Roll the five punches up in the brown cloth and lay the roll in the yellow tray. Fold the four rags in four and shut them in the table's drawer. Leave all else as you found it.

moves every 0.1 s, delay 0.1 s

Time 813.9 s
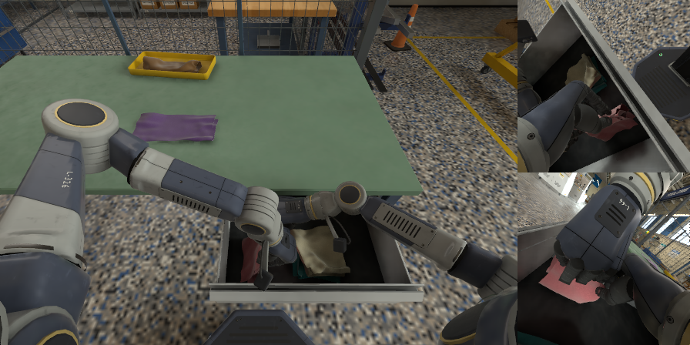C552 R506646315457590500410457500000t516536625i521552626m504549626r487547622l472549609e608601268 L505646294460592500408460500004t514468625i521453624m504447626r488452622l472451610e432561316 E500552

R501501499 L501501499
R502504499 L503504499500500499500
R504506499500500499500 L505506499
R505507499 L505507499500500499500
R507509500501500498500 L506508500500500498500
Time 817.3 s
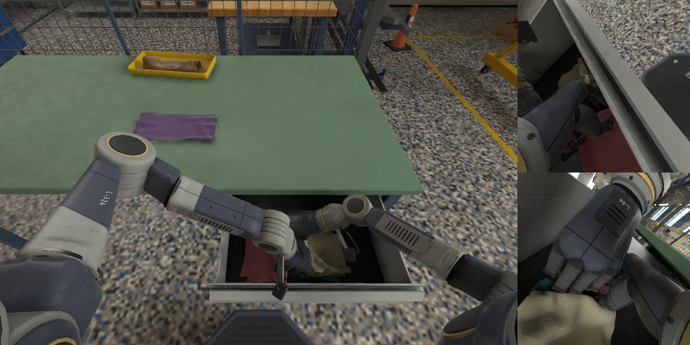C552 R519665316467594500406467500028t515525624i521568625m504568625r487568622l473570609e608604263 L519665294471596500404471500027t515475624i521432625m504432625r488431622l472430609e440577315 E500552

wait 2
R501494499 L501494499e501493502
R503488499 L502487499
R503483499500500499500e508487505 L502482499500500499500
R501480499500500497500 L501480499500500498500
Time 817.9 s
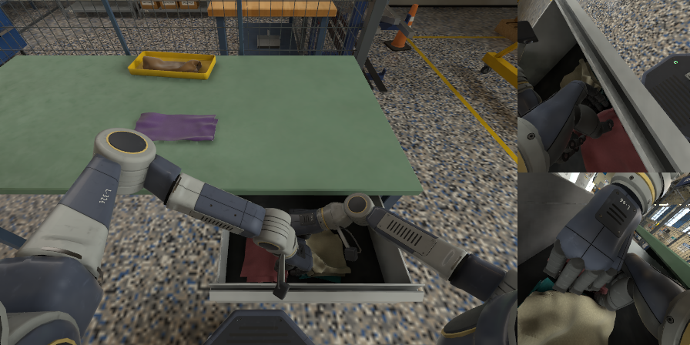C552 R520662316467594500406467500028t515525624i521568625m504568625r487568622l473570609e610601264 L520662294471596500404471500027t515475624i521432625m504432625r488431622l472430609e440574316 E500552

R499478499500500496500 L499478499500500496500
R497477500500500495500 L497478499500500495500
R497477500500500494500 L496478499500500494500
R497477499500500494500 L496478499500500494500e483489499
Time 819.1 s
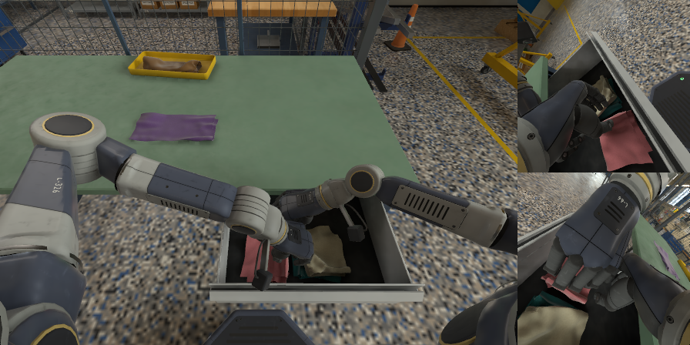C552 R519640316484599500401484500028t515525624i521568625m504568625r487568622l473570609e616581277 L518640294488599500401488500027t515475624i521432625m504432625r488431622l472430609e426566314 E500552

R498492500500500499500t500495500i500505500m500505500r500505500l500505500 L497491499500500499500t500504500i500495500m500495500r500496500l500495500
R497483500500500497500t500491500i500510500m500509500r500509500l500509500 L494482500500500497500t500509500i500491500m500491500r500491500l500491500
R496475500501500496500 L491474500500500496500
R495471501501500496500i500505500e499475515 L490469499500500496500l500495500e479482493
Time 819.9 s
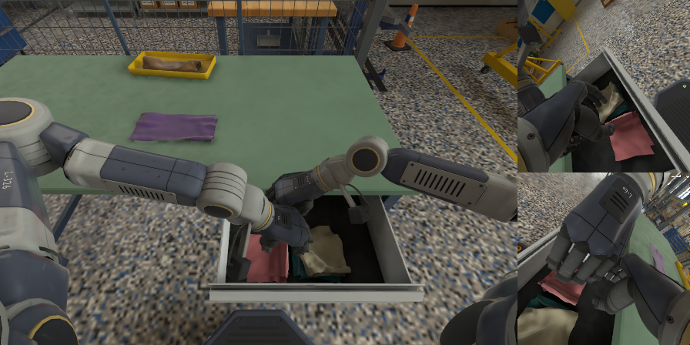C552 R517622317494600501400494500046t515516624i521577625m504577625r487577622l473579609e614564286 L512620295498600501400498500045t515483624i521423625m504423625r488422622l472421609e410554307 E500552

R499472515499500496500e493481513 L481474518
R501476522e492487512 L479480524
R503481527 L479484527500500500500
R505484529 L479486529
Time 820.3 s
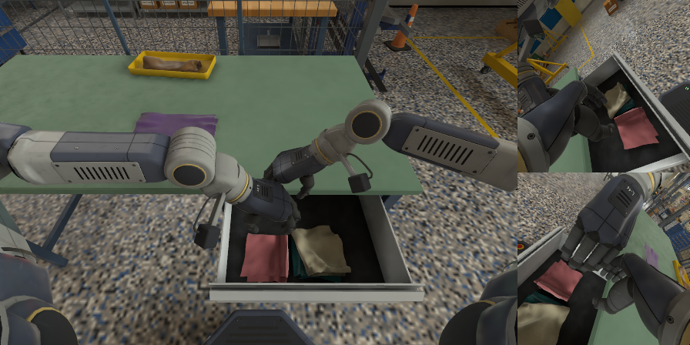C552 R517609325498600500400498500046t515516624i521577625m504577625r487577622l473579609e611557291 L504609303502600500400502500045t515484624i521423625m504423625r488422622l472421609e399553299 E500552

R505487530 L479488529
R505487530e490495512 L478489528e490502490
R504487528 L479489527
R504488526 L481489526
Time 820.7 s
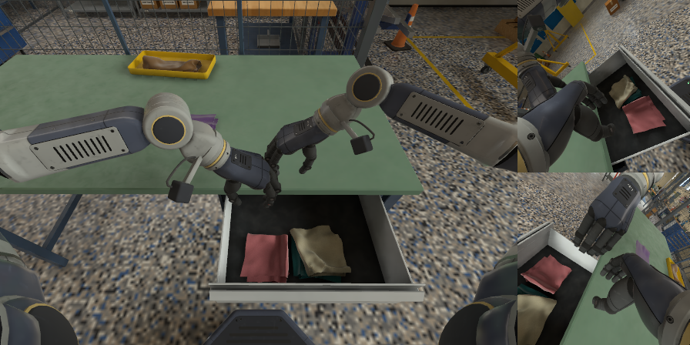C552 R519603339498600500400498500046t515516624i521577625m504577625r487577622l473579609e607556296 L494604316502600500400502500045t515484624i521423625m504423625r488422622l472421609e394555294 E500552

R504491522 L485491521
R503493517 L488493516
R502496508 L493496508
R501498502 L498498502
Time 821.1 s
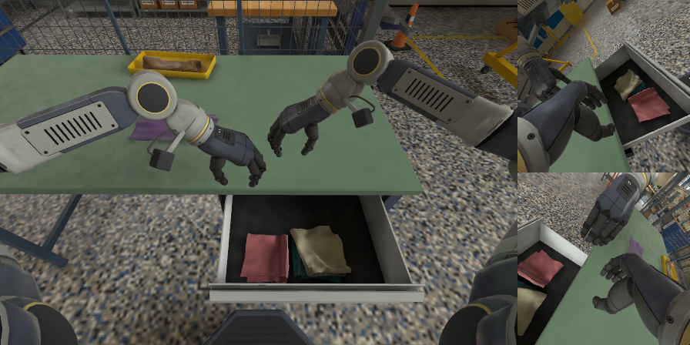C552 R521600347498600499400498500046t515516624i521577625m504577625r487577622l473579609e604556299 L488600325502600500400502500045t515484624i521423625m504423625r488422622l472421609e393556293 E500552

hold
hold
hold
B502506500
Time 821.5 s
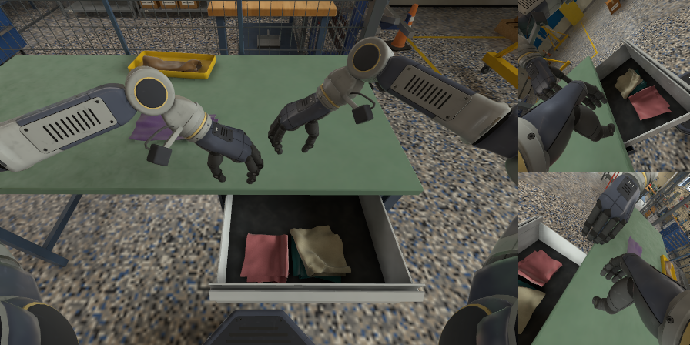C552 R521600348498600500400498500046t515516624i521577625m504577625r487577622l473579609e604556299 L488600325502600500400502500045t515484624i521423625m504423625r488422622l472421609e393556293 E500552

B506515500
B510526499
B513536499
B517545500
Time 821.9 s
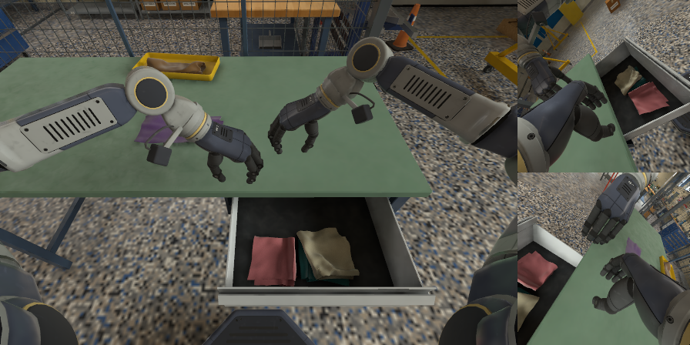C552 R520600348498600500400498500046t515516624i521577625m504577625r487577622l473579609e602556300 L487600326502600500400502500045t515484624i521423625m504423625r488422622l472421609e391556293 E500552

B520551500
B521556499
B522560499
B523561499
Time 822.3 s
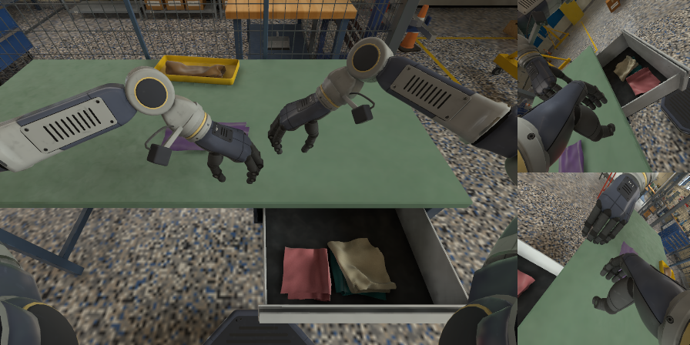C552 R521600348498600500400498500046t515516624i521577625m504577625r487577622l473579609e607556298 L488600325502600500400502500045t515484624i521423625m504423625r488422622l472421609e396556292 E500552

B523560499
B522558499
B520554499
B517547500
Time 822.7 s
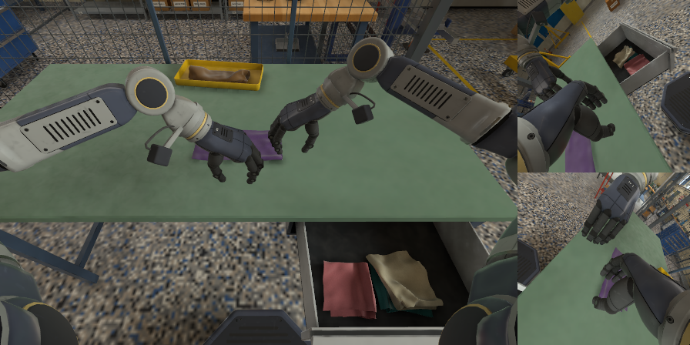C552 R521600348498600500400498500046t515516624i521577625m504577625r487577622l473579609e605556299 L488600325502600500400502500045t515484624i521423625m504423625r488422622l472421609e393556293 E500552

B514539500
B511530500
B508519499
B504508500
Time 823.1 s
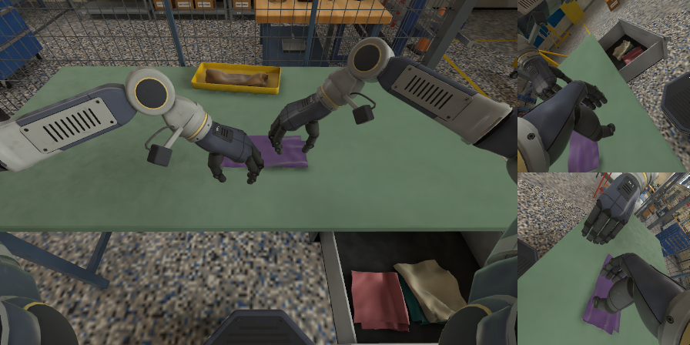C552 R522600348499600500400499500046t515516624i521577625m504577625r487577622l473579609e606556298 L489600325502600500400502500045t515484624i521423625m504423625r488422622l472421609e394556293 E500552

hold
hold
hold
hold
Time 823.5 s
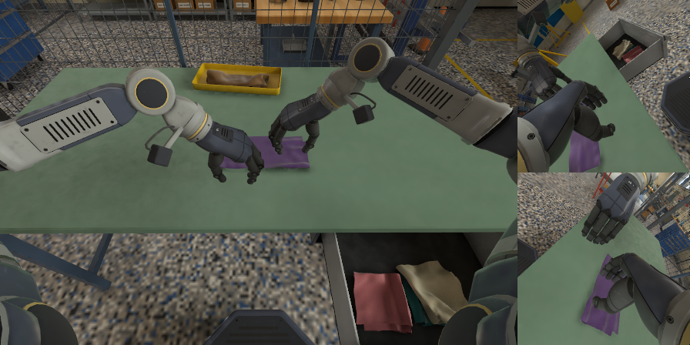C552 R521600348498600500400498500046t515516624i521577625m504577625r487577622l473579609e603556299 L488600325502600500400502500045t515484624i521423625m504423625r488422622l472421609e392556293 E500552

hold
hold
hold
hold
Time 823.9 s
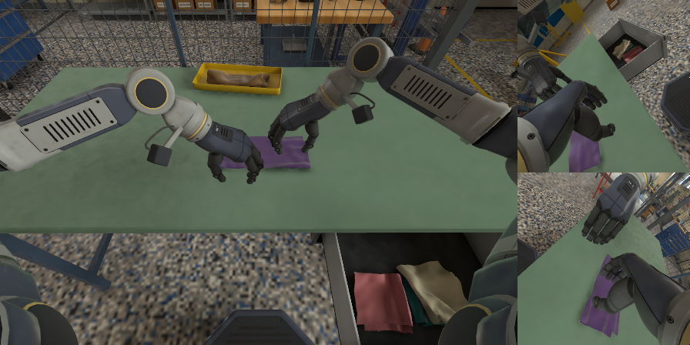C552 R521600348498600500400498500046t515516624i521577625m504577625r487577622l473579609e604556299 L488600325502600500400502500045t515484624i521423625m504423625r488422622l472421609e393556293 E500552

R498502505 L502502505501500500500
R494504513 L503505513503500500500
R491507519 L505507519504500500500
R491509523 L506508523504500500500
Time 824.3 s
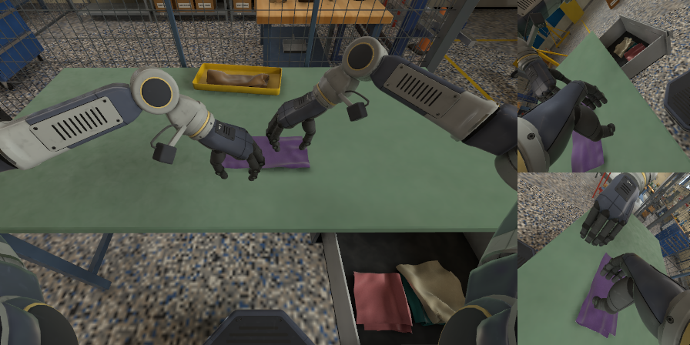C552 R519602353498600500400498500046t515516624i521577625m504577625r487577622l473579609e600558303 L489602331502600503400502500045t515484624i521423625m504423625r488422622l472421609e395557295 E500552

R490509524e478502516 L507509524505500500500e510503510
R489509525 L506509525506499500500
R489509526 L506509526506499500500
R489509526 L507510526505500500500
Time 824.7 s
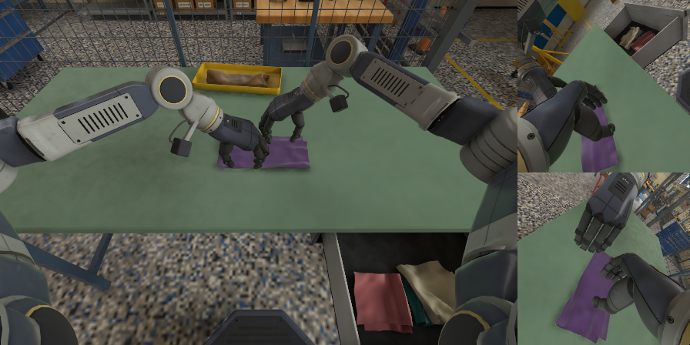C552 R513606366498600499400498500046t515516624i521577625m504577625r487577622l473579609e590559309 L493607344502599512400502499045t515484624i521423625m504423625r488422622l472421609e400559300 E500552

R490509526 L507510526505500500500e514504511
R489510525501499500500 L508510525506500500500
R485511520 L511511522505500500500
R482514513 L515513518503500500500
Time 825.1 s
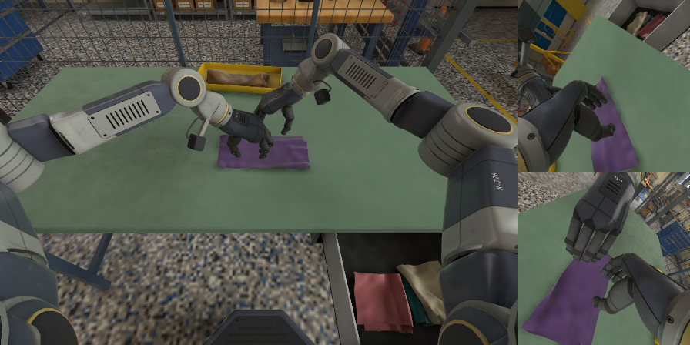C552 R509611376498600499400498499046t515516624i521577625m504577625r487577622l473579609e576562314 L496611354502598518400502500045t515484624i521423625m504423625r488422622l472421609e406562304 E500552

R482517505 L516517512
R484519499e486506503 L515519506
R490518497 L510518502
R497516497 L504515500
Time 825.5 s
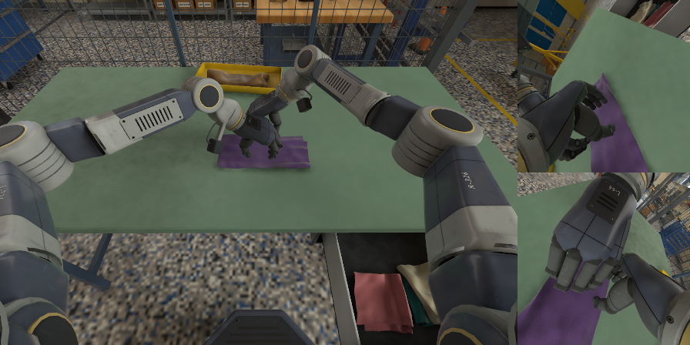C552 R502620377498600500400498499046t515516624i521577625m504577625r487577622l473579609e570565316 L502620358501598518400502500045t515484624i521423625m504423625r488422622l472421609e412566307 E500552

R499509498 L501509499501500500500
hold
hold
R501499498
hold
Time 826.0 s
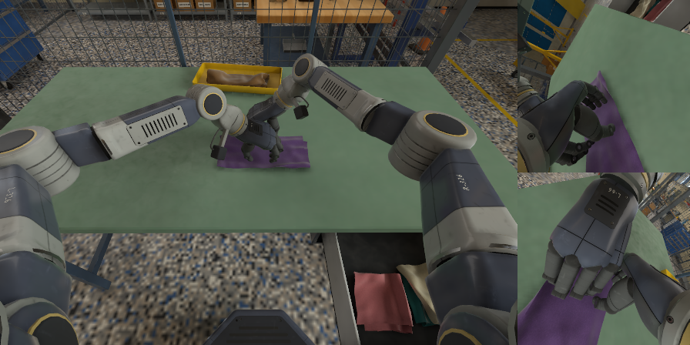C552 R502621377498600500400498499046t515516624i521577625m504577625r487577622l473579609e570566316 L502621358501598519400501500045t515484624i521423625m504423625r488422622l472421609e412568307 E500552

R500501499 L500501499
R500503499 L500502499
R500503498 L500504499
R500503498 L500504499e501501500
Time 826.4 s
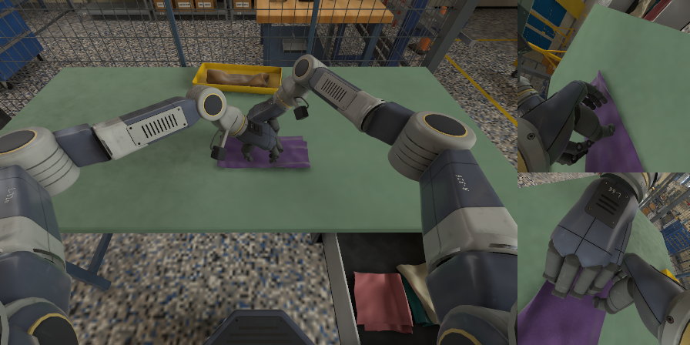C552 R502622377498600500400498499046t515516624i521577625m504577625r487577622l473579609e570567316 L502622358501598519400501500045t515484624i521423625m504423625r488422622l472421609e412568307 E500552

R500503499 L500504499e501501500
R500503499 L500503499e501502500
Le502501501
hold
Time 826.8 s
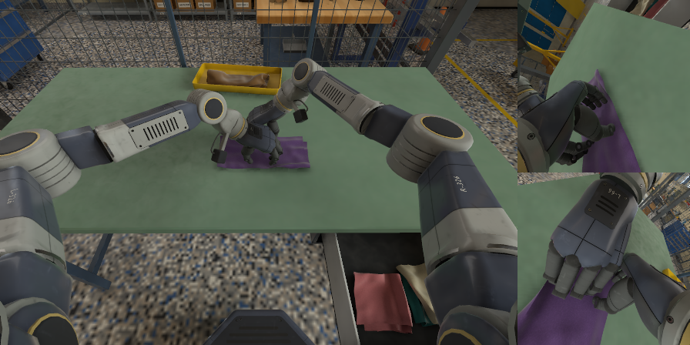C552 R502624377498600500400498499046t515516624i521577625m504577625r487577622l473579609e570568316 L502624358502598519400502500045t515484624i521423625m504423625r488422622l472421609e412569307 E500552

Rt500500501
R501500499
Li500499500
Rt501500500
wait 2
Rt500505500i500495500m500495500r500495500l500496500 Lt500495500i500505500m500504500r500505500l500506500
hold
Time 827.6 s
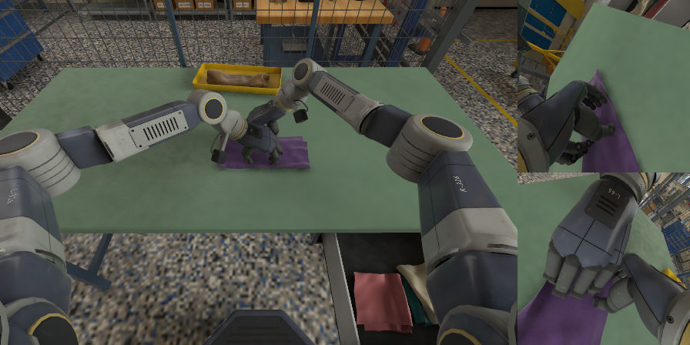C552 R502624377498600500400498499044t515517624i521576625m504576625r487576622l473578609e570567316 L502624358502598519400502500044t515483624i521423625m504424625r488423622l472422609e412569307 E500552

Ri500495500m500495500r500495500 Lm500504500r500505500
Rt500505500i500495500m500495500r500495500l500496500 Lt500496500i500505500m500504500r500506500l500505500
Ri500495500m500495500r500495500l500496500 Lm500504500r500506500l500505500
Rt500505500i500495500m500495500r500494500l500496500 Lt500497500i500505500m500504500r500506500l500505500
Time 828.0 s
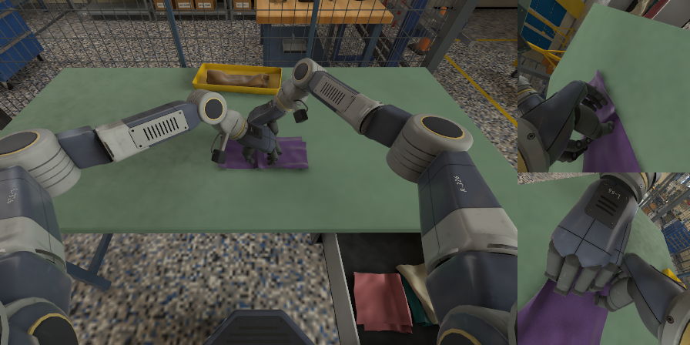C552 R502624377498600500400498499032t515522625i521569625m504569625r487569622l472573609e570567316 L502624358502598519400502500033t515478624i521430625m504430625r488431622l472429609e412569307 E500552

Rt500505500i500495500m500495500r500494500l500496500 Lt500496500i500505500m500504500r500506500l500505500
Rt500505500i500495500m500495500r500494500l500495500 Li500505500m500504500r500506500l500505500
Rt500505500i500495500m500495500r500494500l500495500 Lt500496500i500505500m500504500r500506500l500505500
Rt500505500i500495500m500495500r500494500l500494500 Lt500496500i501505500m500504500r500506500l500505500
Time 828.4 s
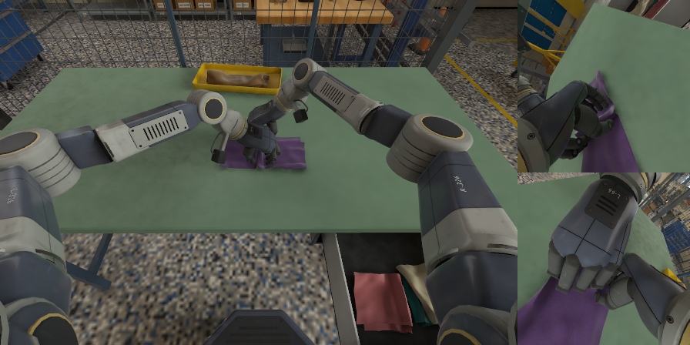C552 R502624377498600500400498499021t515527625i521563625m504563625r487562622l472567610e570567316 L502624358502598519400502500024t515474624i520435625m504434625r488438622l472435609e412569307 E500552

Rt500505500i500495500m500495500r500494500l500494500 Lt500496500i501505500m500504500r500506500l500505500
Rt500505500i500495500m500494500r500494500l500494500 L500501499t500496500i500505500m500504500r500506500l501505500
Rt500506500i500495500m500494500r500494500l500494500 Lt500496500i500505500m500504500r500506500l501505500
R500501499t500506500i500495500m500494500r500494500l500494500 Lt500495500i500505500m500504500r500506499l500505500
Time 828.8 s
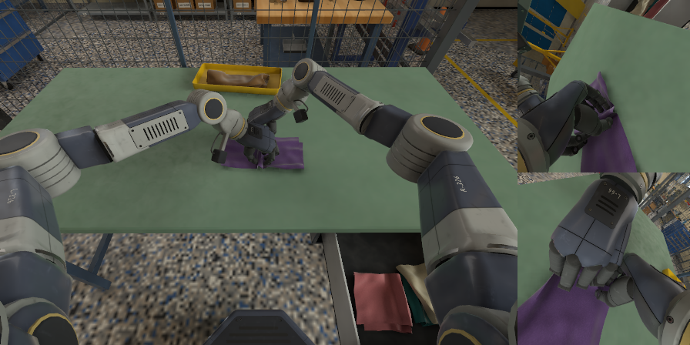C552 R502624377498600500400498499008t515533625i521557626m504556626r487554622l472559610e570567316 L502624358502598519400502500013t515469624i521442625m504440625r488447622l473442609e412569307 E500552

Rt500506500i500494500m500494500r501494500l500494500 Lt500495500i500505500m500504500r500506499l500505500
Rt500507499i500494499m500494499r501494499l500494500 Lt500495500i500505500m500505500r500505500l500505500
Rt500504499i500493499m500493499l501494500 Lt500494500i500506500m500505500r500504500l500505500
Rt500505499m501496499l501495499 Lt501493499i500507499m500505500l500505500
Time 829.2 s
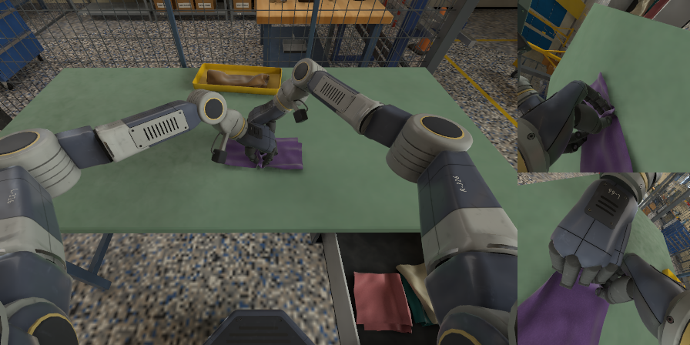C552 R502624377498600500400498499002t515535625i521553626m503551626r488547621l472552610e570568316 L502624359502598519400502500008t514467625i521444627m504445625r487452622l472448609e412569308 E500552

Rt500509498m501498499 Lt501496499i500502499m500505500
Rt501515496i499493498m501497498 Lm500505500
Rt501517495i499493497m500496498 Lm500505500
Lt502494499i500504499m500500499
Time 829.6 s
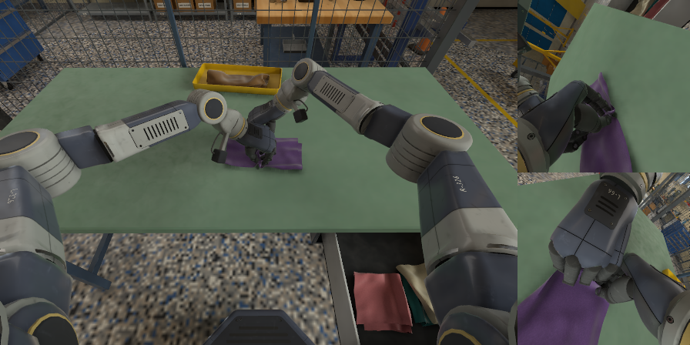C552 R502624377498600500400498499001t515536626i521552626m504550626r488547621l473549609e569568316 L502624359502598519400502500003t514466625i521446626m504450626r487453622l472451609e412569308 E500552

Ri499492497 Lt502490498i500506499m500500499
Lt502486496i499508497m501501498
Li499508497
Lm501503499
Lt503487496
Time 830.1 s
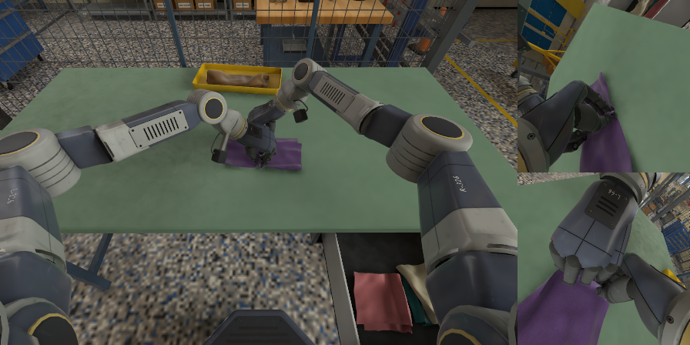C552 R502624377498600500400498499000t515536625i521553626m504550626r488547621l473549609e570568316 L502624359501598519400502500000t513464625i521448626m505448626r487452622l472451609e412569308 E500552

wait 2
R501498499 L500498499
R501495499 L500494499
R501491499 L501491499
R500488498 L501488498
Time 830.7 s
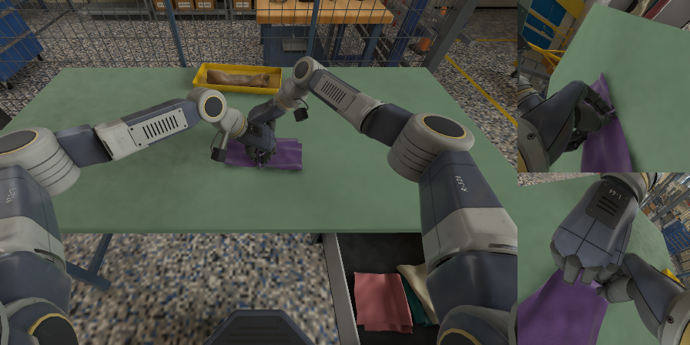C552 R502621377498600500400498499000t515537625i521553626m504550626r488547621l473549609e570567316 L502622358501598519400501500000t514463625i521448625m505448626r487452622l472451609e412568307 E500552

R500487498 L500487498
R500488498 L500488499
R501488499 L500488499
R501488499 L501488499
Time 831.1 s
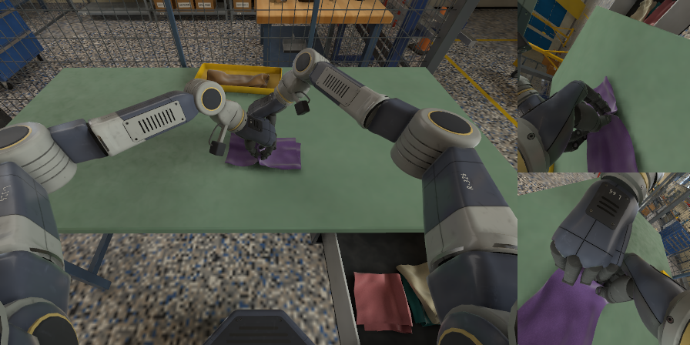C552 R502616377498600500400498499000t515537625i521553626m504550626r488547621l473549609e571564316 L502616358501598519400501500000t514463625i521448625m505448626r487453622l472451609e412565307 E500552

R500490498 L500490499
R500492498 L500492499
R500495498 L500495499
hold
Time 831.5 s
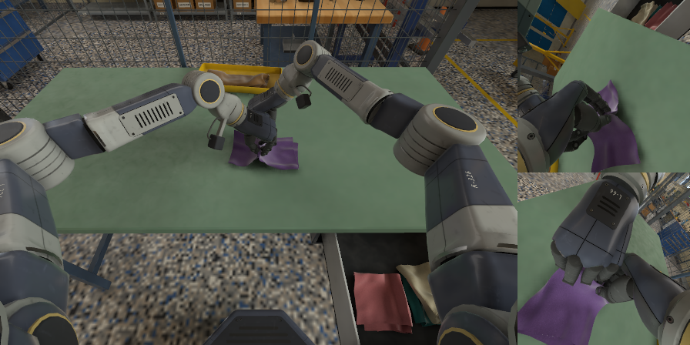C552 R502613377498600500400498499000t515537625i521553626m504550626r488547621l473549609e571563316 L502614358501598519400501500000t514463625i521448625m505448626r488453622l472451609e412564308 E500552

R500499499
hold
hold
R500495498 L500495499e501496501
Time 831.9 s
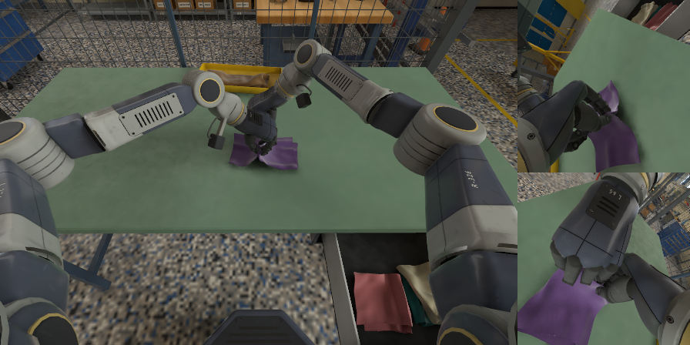C552 R502613377498600500400498499000t515537625i521553626m504550626r488547621l473549609e571563316 L502614358501598519400501500000t514463625i521448625m505448626r488453622l472451609e412564308 E500552

R500489498 L500489498e499492500
R501485498 L500485498
R501483497 L500483498
R500480497 L501480498
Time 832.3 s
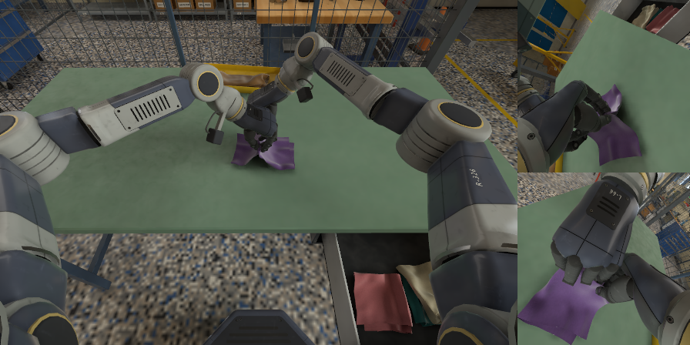C552 R502608376498600500400498499000t515537625i521553626m504550626r488547621l473549609e572560316 L502608358501598519400502500000t514463625i521448625m505448626r488453622l472451609e411560308 E500552

R500478498e498487501 L500478497
R500477498e497486501 L500477497
R500477497e497487500 L500477498
R500477496 L500478497e501487500
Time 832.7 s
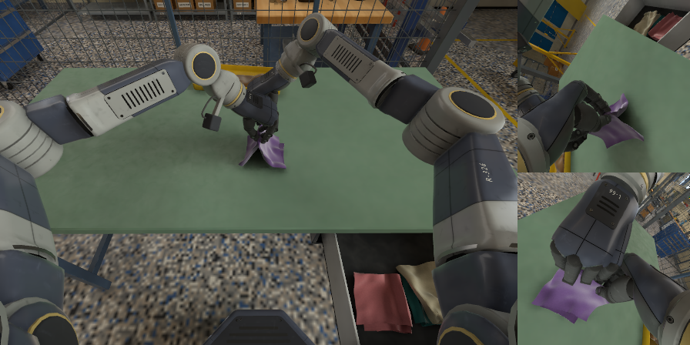C552 R502596375498600500400498499000t515537625i521553626m504550626r488547621l473549609e572553316 L502596357501598519400502500000t514463625i521448625m505448626r488453622l472451609e411554308 E500552

R500478495 L500478495
R499479491 L499479491
R498484485 L497484485
R496488481 L496488482
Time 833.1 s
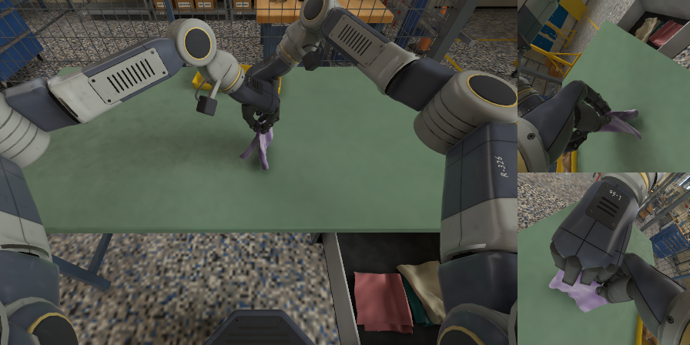C552 R501589372498600500400498499000t515537625i521553626m504550626r488547621l473549609e574549315 L501589354501598519400501500000t514463625i521448625m505448626r488453622l472451609e410550307 E500552

R496492479 L496493479
R496496478 L496496477
R496498477 L496497478e489495492
R496498477 L495498478e490494492
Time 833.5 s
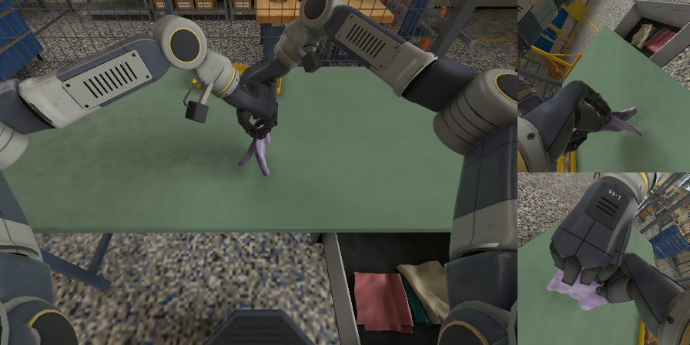C552 R499587363498600500400498499000t515537625i521553626m504550626r488547621l473549609e580548313 L500587345501598520400502500000t514463625i521448625m505448626r488453622l472451609e405548303 E500552

R495498478 L495498477
R495498479 L496498479
R496498481 L496498482
R497498485 L497499485
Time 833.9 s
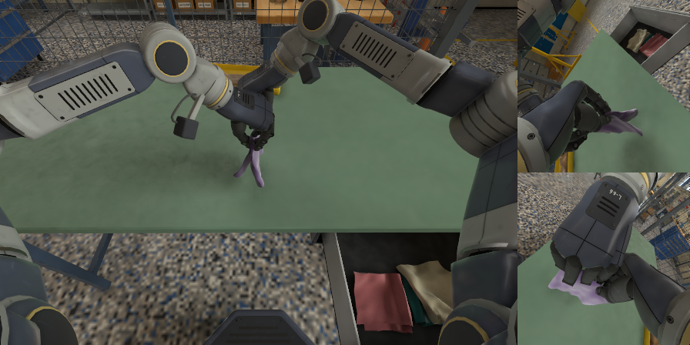C552 R497587354498600500400498499000t515537625i521553626m504550626r488547621l473549609e585548311 L497587336501598520400502499000t514463625i521448625m505448626r488453622l472451609e400547300 E500552

R498499488 L498499488
L499499492
R500499497
hold
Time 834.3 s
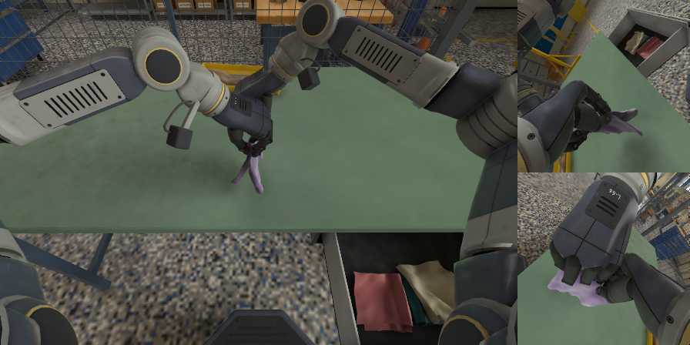C552 R497586351498600500400498499000t515537625i521553626m504550626r488547621l473549609e586548311 L497587333501598519400501500000t514463625i521448625m505448626r488453622l472451609e399547298 E500552

hold
hold
hold
B500499500
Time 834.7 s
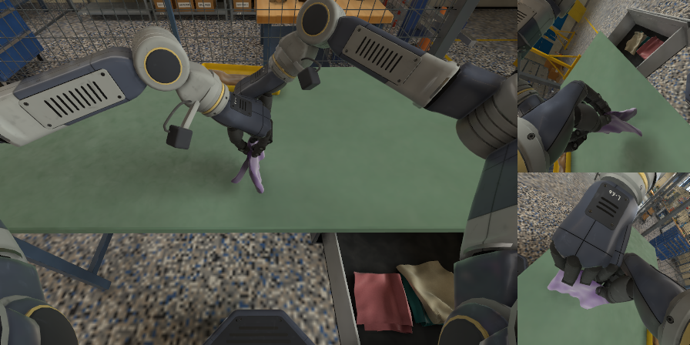C552 R497586351498600500400498499000t515537625i521553626m504550626r488547621l473549609e586548310 L497587333501598519400501500000t514463625i521448625m505448626r488453622l472451609e399547298 E500552

B498494500
R501500499 B494484500
B490473500
B486463500
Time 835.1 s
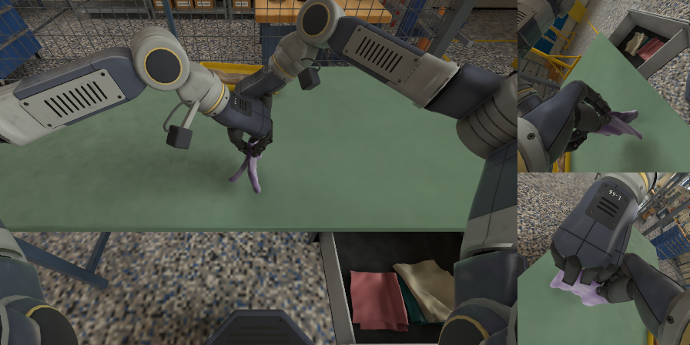C552 R498587351499600500400499499000t515537625i521553626m504550626r488547621l473549609e588548310 L498587333502598519400502500000t514463625i521448625m505448626r488453622l472451609e401547298 E500552

B483455500
B481449501
B479444501
B478440501
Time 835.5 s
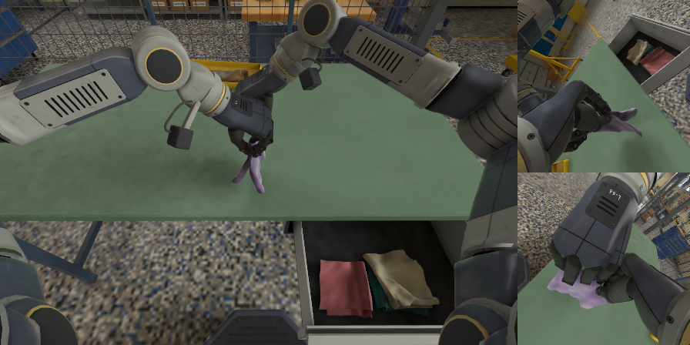C552 R497586351498600500400498499000t515537625i521553626m504550626r488547621l473549609e586548310 L497587333501598519400502500000t514463625i521448625m505448626r488453622l472451609e399547298 E500552

B478439500
B478440500
B478442500
B480446500
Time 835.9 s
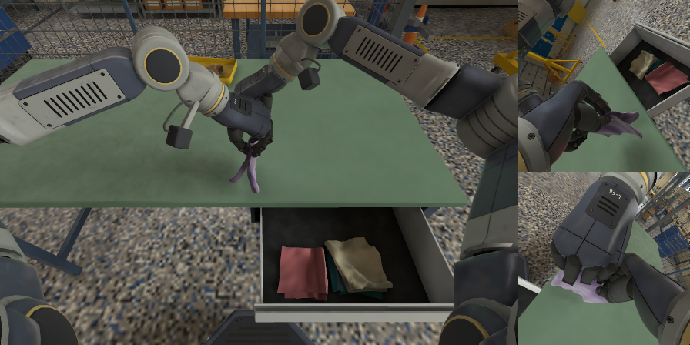C552 R497586351498600500400498499000t515537625i521553626m504550626r488547621l473549609e582548312 L497587333501598519400501500000t514463625i521448625m505448626r488453622l472451609e395547300 E500552

B483453500
B485461500
B488470501
B493479501
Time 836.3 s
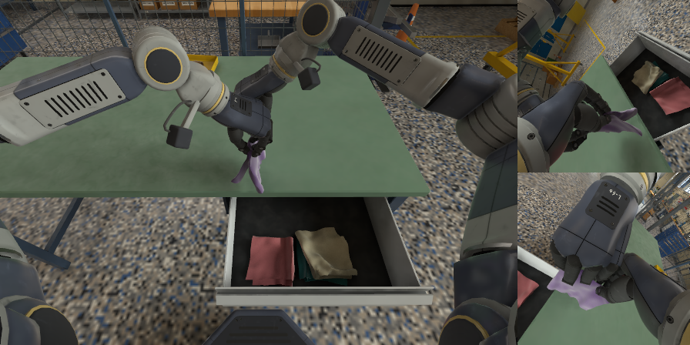C552 R496586352498600500400498499000t515537625i521553626m504550626r488547621l473549609e583548311 L497587333501598519400501500000t514463625i521448625m505448626r488453622l472451609e397547299 E500552

B497490500
hold
hold
hold
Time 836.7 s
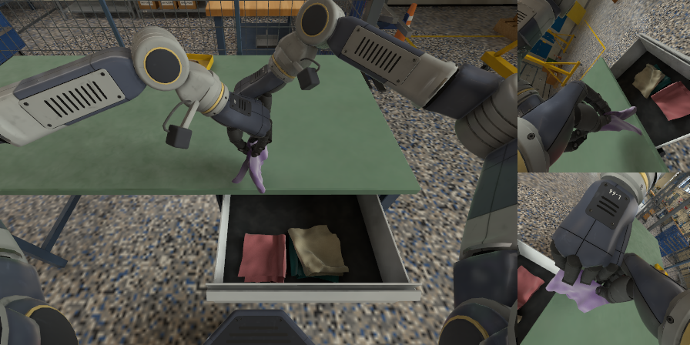C552 R497587352498600500400498499000t515537625i521553626m504550626r488547621l473549609e586548310 L497587333501598519400501500000t514463625i521448625m505448626r488453622l472451609e399547298 E500552

hold
hold
hold
hold
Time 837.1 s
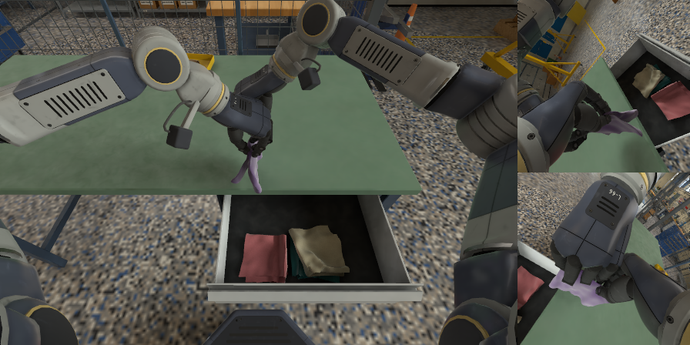C552 R497586351498600500400498499000t515537625i521553626m504550626r488547621l473549609e586548311 L497587333501598519400501500000t514463625i521448625m505448626r488453622l472451609e399547298 E500552

hold
hold
hold
hold
